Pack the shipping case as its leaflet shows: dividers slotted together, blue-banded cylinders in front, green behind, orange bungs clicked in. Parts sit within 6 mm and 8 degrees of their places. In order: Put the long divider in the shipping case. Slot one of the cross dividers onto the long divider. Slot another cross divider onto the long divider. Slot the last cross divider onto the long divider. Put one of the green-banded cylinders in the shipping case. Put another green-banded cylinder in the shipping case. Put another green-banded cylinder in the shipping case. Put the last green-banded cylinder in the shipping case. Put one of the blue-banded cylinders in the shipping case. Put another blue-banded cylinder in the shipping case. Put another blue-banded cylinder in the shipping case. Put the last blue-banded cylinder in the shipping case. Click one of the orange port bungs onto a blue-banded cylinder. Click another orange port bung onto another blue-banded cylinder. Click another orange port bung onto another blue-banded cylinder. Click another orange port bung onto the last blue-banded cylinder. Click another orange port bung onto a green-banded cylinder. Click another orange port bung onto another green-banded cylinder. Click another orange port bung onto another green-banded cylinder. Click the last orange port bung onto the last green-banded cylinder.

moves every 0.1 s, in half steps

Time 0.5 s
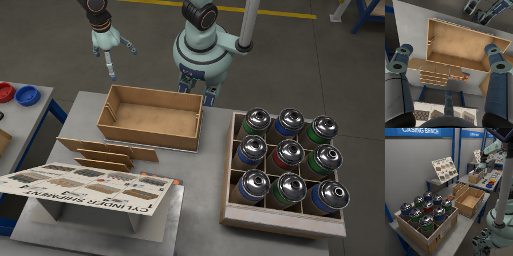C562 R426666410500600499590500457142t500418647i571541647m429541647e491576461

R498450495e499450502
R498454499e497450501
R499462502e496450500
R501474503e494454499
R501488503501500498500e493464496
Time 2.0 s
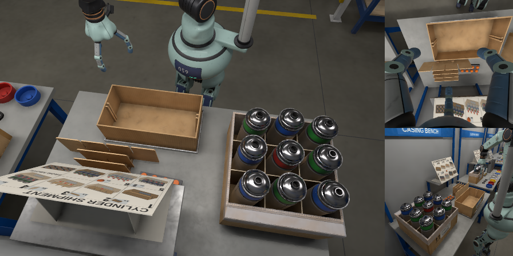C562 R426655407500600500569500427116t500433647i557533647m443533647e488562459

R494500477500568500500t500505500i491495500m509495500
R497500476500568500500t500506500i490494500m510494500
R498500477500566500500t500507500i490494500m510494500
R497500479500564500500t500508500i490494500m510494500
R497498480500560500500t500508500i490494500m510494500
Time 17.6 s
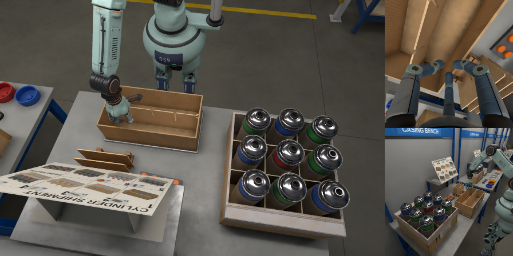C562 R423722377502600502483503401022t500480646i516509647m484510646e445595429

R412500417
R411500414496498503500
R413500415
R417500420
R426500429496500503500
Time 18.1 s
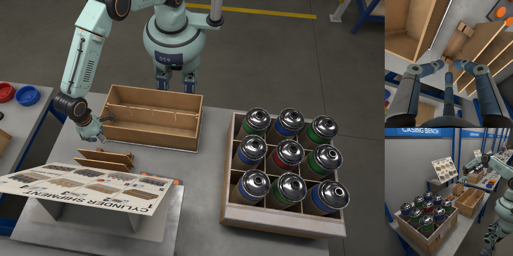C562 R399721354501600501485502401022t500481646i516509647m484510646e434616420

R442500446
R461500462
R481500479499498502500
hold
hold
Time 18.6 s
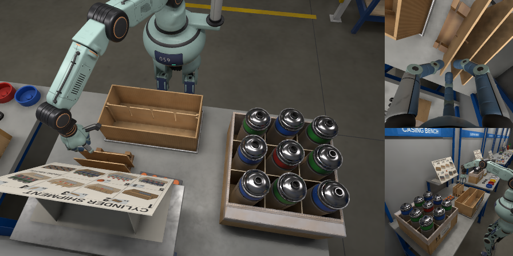C562 R390722345500600501485501401022t500481646i516509647m484510646e430630417

R500500500
hold
hold
hold
R502516496496500500500
R505530494493500501500
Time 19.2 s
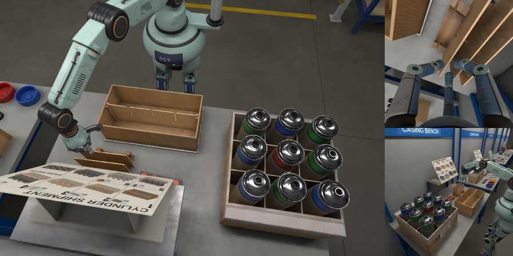C562 R391724345500600498485498401022t500481646i516509647m484510646e430630417

R505536496
R502534496496500500500
R501532498
R500528500
R500516500
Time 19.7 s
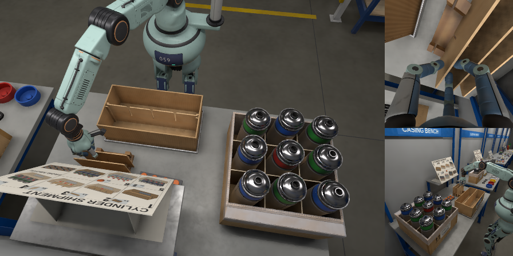C562 R391732344500600496485496401022t500481646i516509647m484510646e429634416

R500506500
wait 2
Rt500505500i496498500m504497500
hold
Rt500505500i496498500
Rt500505500i495497500m504498500
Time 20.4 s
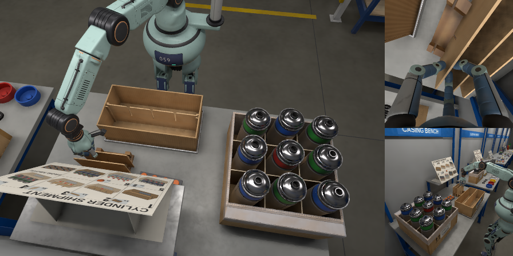C562 R391732344500600496485496401014t500485646i513508647m487507647e429634416

Rt500505500m504498500
Rt500505500i495497500m504498500
Rt500499500i497498500m505497500
Rt500499500i500500499m505497500
Rm505496499
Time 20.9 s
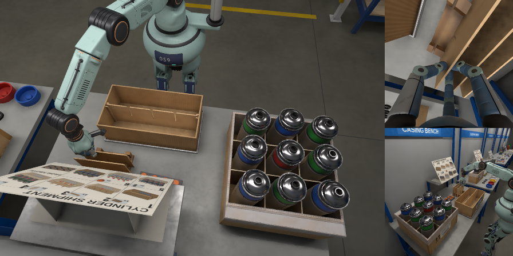C562 R391732344500600496485496401007t500488647i509506647m491506647e429634416

Rt500505498i494496497m505496497
Rt500514493i483490490m515491489
Rt500522487i474485481m524486480
Rt500524485i473484478m526484477
R500490500
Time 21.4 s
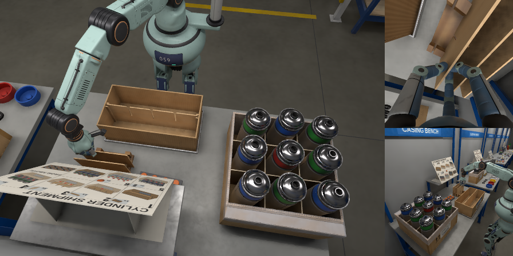C562 R391732344500600496485496401000t500490646i505504645m495504646e429634416

R500470500t500522486
R500452500i475485479
R500444500500498500500
R510438503502490501500
R523426507502478501500
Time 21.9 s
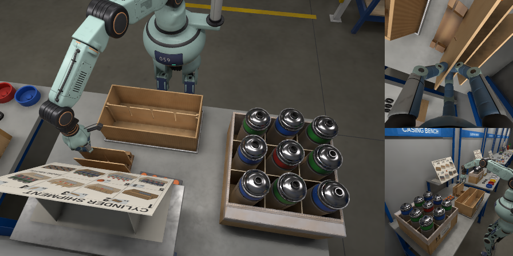C562 R392720344499600496489496401000t500490646i505504645m495504646e431626418

R536410514503466499500
R545398518504456500500
R558400523506448501500
R577410530506444501500
R594438536505444498500
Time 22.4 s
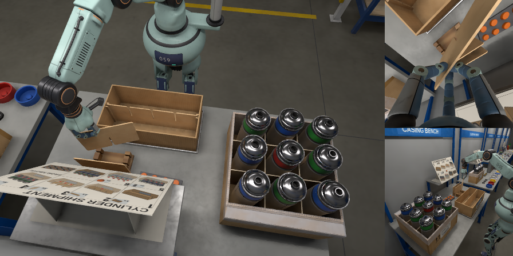C562 R406695350499600499530499405000t500490646i505504645m495504646e441603425

R609468542505444498500
R616490546505446498500
R619498545505448498500
R616500546506450496500
R618500547506450496500
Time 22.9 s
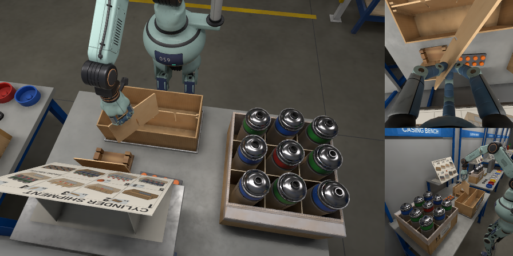C562 R437691362500600502572502431000t500490646i505504645m495504646e456586434

R616500546505450496500
R616500546505450496500
R614500545505452496500
R607500541505454496500
R587500533505462496500
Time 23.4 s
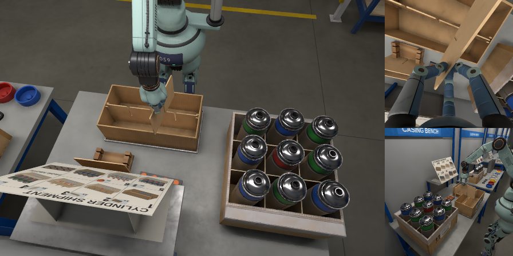C562 R467691375500600506596501470000t500490646i505504645m495504646e470578441

R563500526502472496500
R537500515501484498500
R517500506
hold
R498500499501500498500
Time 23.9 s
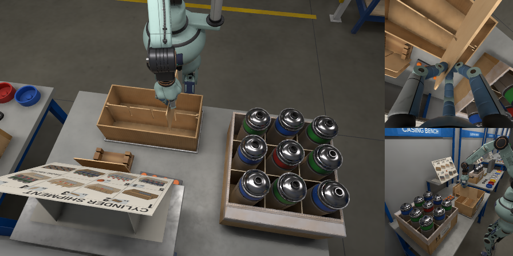C562 R477691379500600507599501484000t500490646i505504645m495504646e473576443

hold
hold
hold
hold
R502512501501498498500
R503524504504498497500
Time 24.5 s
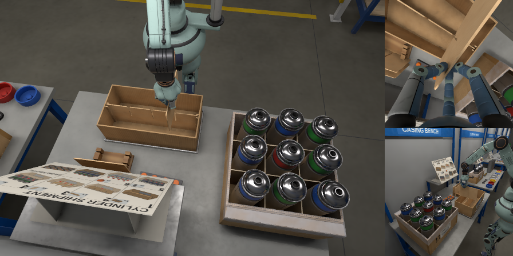C562 R477692379501600507599500485000t500490646i505504645m495504646e473576443

R501524503
R499516502
R499514502
R501514498
R499510493
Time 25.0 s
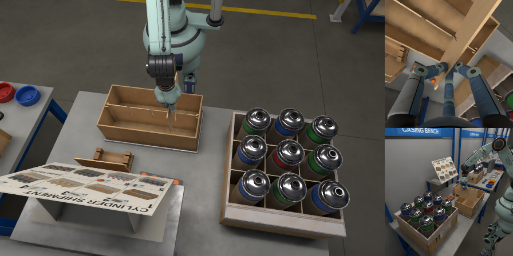C562 R477697379502600509599499485000t500490646i505504645m495504646e473579440

R498506490
R499508497496500500500
R502512505
R503516508495500502500
R501520507495500502500
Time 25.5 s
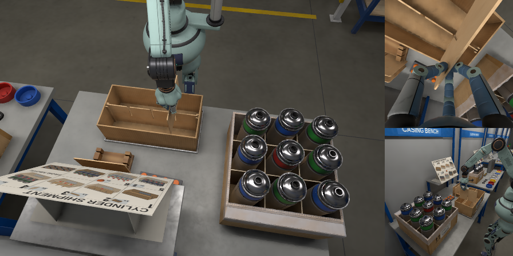C562 R477700379502600506599499485000t500490646i505504645m495504646e473579439

R501522507496500500500
R501526507496500500500
R502530505496500500500
R502532505497500501500
R501520503
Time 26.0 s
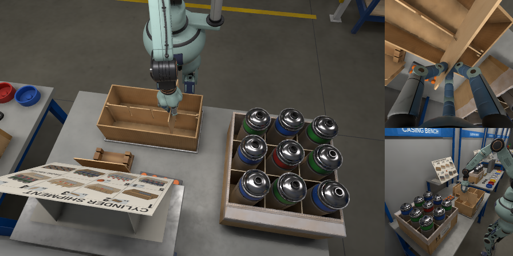C562 R477708380501600502599499485000t500490646i505504645m495504646e474581437

hold
hold
R499518502
R497540501
R498556499
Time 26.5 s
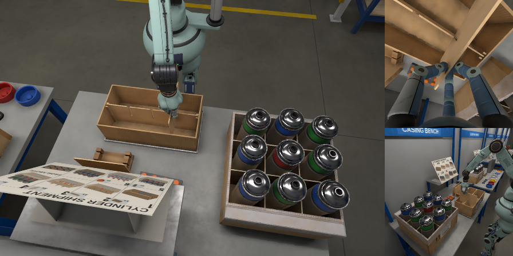C562 R477713381501600502599499485000t500490646i505504645m495504646e474583434

R500562500
R499568502498498499500
R499564502
R500552500
R500540500
